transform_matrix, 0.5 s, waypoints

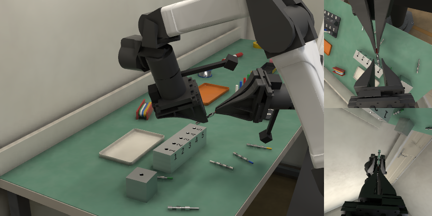R 345 110 965, 87 49 8, -45 84 -31, 3. L 380 124 953, -13 -40 -91, -46 84 -30, 20. Camera 87 997 1354, 38 -84 -39, -91 -41 -1
right matrix: 0.215 -0.447 0.868 0.345 -0.236 0.839 0.490 0.110 -0.948 -0.310 0.075 0.965; gripper: 0.003
left matrix: -0.880 -0.457 -0.131 0.380 -0.374 0.836 -0.401 0.124 0.293 -0.304 -0.906 0.953; gripper: 0.020

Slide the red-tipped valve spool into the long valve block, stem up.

right matrix: 0.151 -0.491 0.858 0.351 -0.271 0.814 0.514 0.118 -0.951 -0.310 -0.011 0.964; gripper: 0.000
left matrix: -0.889 -0.446 -0.105 0.391 -0.371 0.835 -0.407 0.132 0.270 -0.323 -0.907 0.967; gripper: 0.024
